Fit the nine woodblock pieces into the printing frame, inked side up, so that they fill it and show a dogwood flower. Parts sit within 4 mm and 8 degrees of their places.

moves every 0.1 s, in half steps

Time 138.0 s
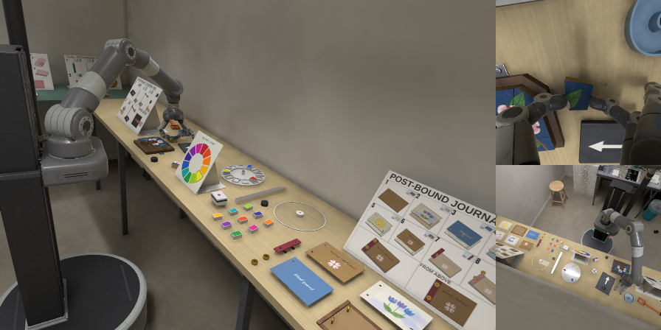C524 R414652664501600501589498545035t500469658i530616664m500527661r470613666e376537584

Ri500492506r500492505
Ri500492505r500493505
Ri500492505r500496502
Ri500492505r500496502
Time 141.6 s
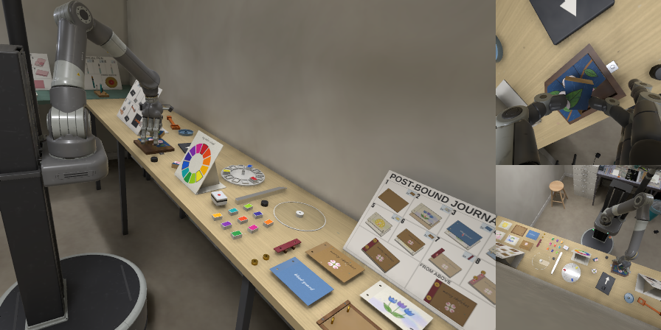C524 R398635632506598518489518402035t500469659i530597676m500527661r470606671e347509555

R489498476488544511500
R487498475486542510500
R487500475487542508500e472516516
R489504474487544508500e470518516
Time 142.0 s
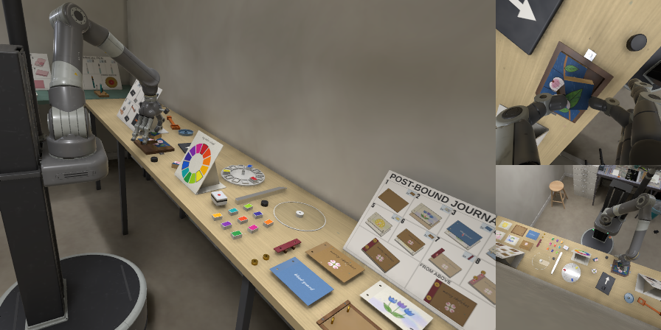C524 R396635626503600508460509409035t500469659i530597676m500527661r470606671e341512557

R487508475487542507500
R489514476488540505500
R491522482491534503500
R497526491493526502500
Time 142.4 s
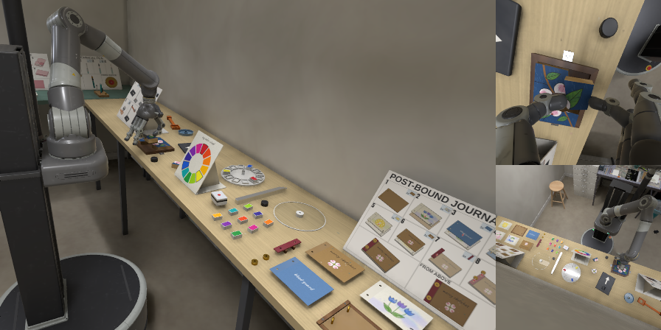C524 R393638621500600500434500425035t500469659i530597676m500527661r470606671e336516561

R499524497496516501500
R501522498
R501516498499502502500
hold
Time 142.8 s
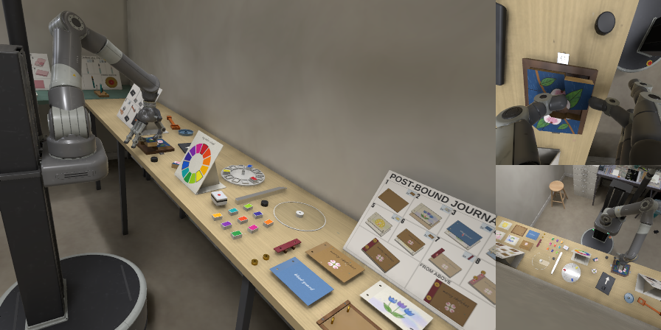C524 R393643621499600498428498430035t500469659i530597676m500527661r470606671e335519565

R500502500
hold
hold
hold
R500500500502498501500
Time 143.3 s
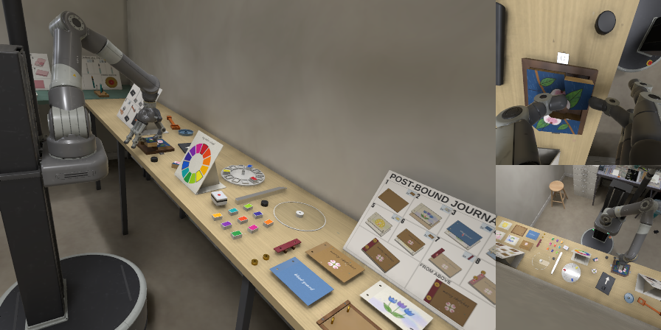C524 R393644621499600498428498430035t500469659i530597676m500527661r470606671e335519565

R500504500506498502500
R501506498506498502500
R498508499
R500510500
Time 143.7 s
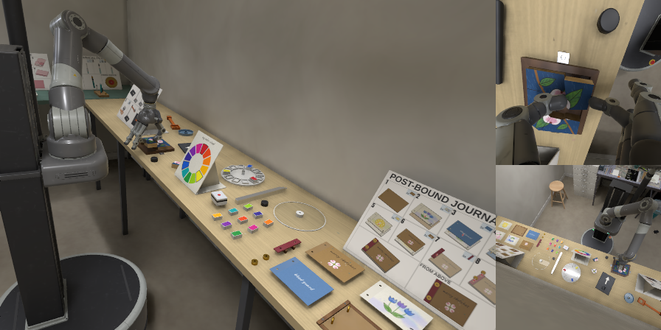C524 R393645621498600501429499429035t500469659i530597676m500527661r470606671e336519564

R500512500
R500510500502500501500
R501510503
R501510504
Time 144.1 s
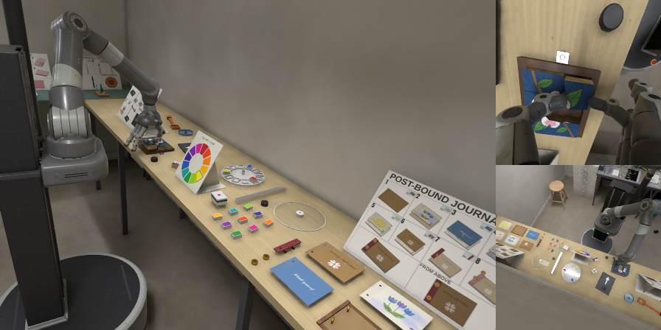C524 R393647621497600502429499429035t500469659i530597676m500527661r470606671e337520566

R501510503
R500508500
R501506496
R500506494
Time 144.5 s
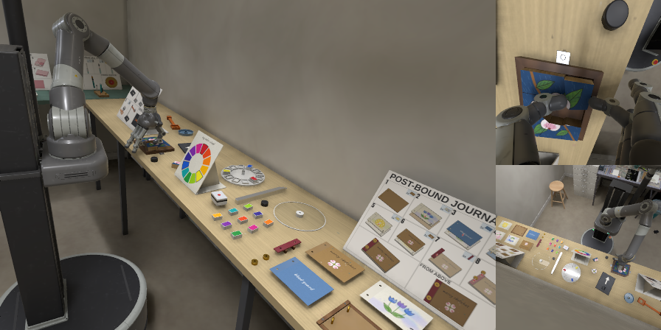C524 R393649621498600502429499429035t500469659i530597676m500527661r470606671e337520567

R499504496
R500502500
hold
hold
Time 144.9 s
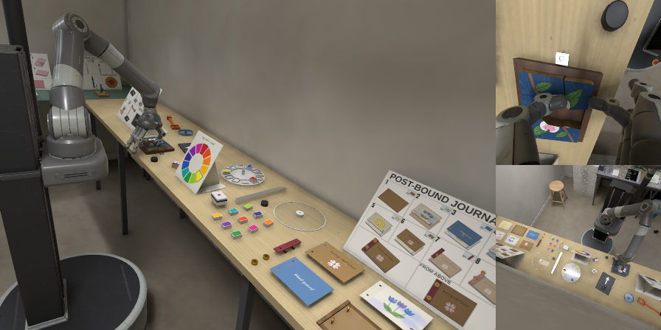C524 R393650621498600502429500429035t500469658i530597676m500527661r470606671e337520567

hold
Rt500508497i500499500m500488496r500501499
Rt500501499i500499500m500498499r500501500
Rt500499500i500501500m500501500
Rt500497500i500501500m500503500
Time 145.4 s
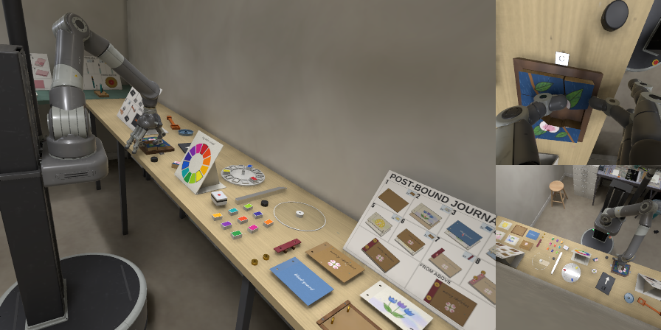C524 R393650621498600502429500429035t500469658i530597676m500528661r470606672e337521567

Rt500497500r500501499
hold
Rt500497501
hold
hold
Rt500498501
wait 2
